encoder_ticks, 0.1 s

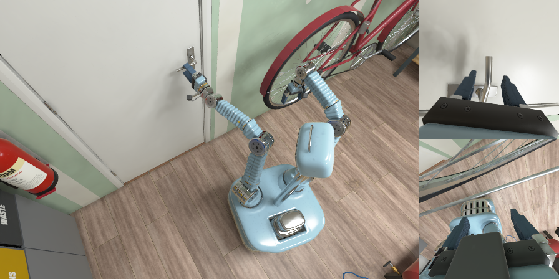R joints -22 10 2 68 -20 109 19, 425 -203 839, 0 0 -100, 0 -100 0, 94. L joints 112 -40 77 83 -10 -12 -54, 654 350 1021, 89 39 24, -23 -5 97, 57. Torso joints 162. Camera -255 522 1891, 47 -16 -87, -31 -95 0
1798,2159,2071,2823,1823,3293,2259,94,3323,1588,2927,2996,1937,1910,1434,57,162

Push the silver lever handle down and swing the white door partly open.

1798,2159,2071,2823,1823,3293,2259,94,3353,1595,2949,2983,1935,1884,1436,46,162
